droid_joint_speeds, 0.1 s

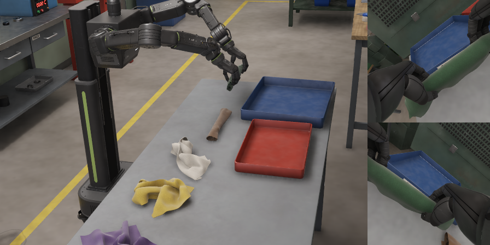R joints 108 24 -121 86 70 -46 79, 645 -78 919, 3 12 -99, 100 -1 3, 14, tips 12 26 104, 17 56 106, 3 51 105, -11 51 102, -23 48 92. L joints 107 23 -121 84 71 -45 77, 646 67 919, 3 -12 -99, -100 1 -3, 21, tips 13 -23 104, 17 -56 106, 3 -56 105, -11 -51 103, -24 -52 92. Torso joints 658. Base. Camera 1132 -2222 1757, -29 86 -43, 95 30 -5

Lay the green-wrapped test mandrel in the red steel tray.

[0.00, -0.01, 0.02, -0.03, 0.03, -0.01, -0.04, 1.00, 0.000, 0.000, 0.000, 0.000, 0.000, 0.000, 0.000, 0.000, 0.000, 0.000, 0.000, 0.000, 0.000, 0.000, 0.000, 0.01, -0.04, 0.01, -0.03, -0.02, -0.02, -0.03, 0.93, 0.000, 0.000, 0.000, 0.000, 0.000, 0.000, 0.000, 0.000, 0.000, 0.000, 0.000, 0.000, 0.000, 0.000, 0.000, 0.000, 0.000, 0.000, 0.00]
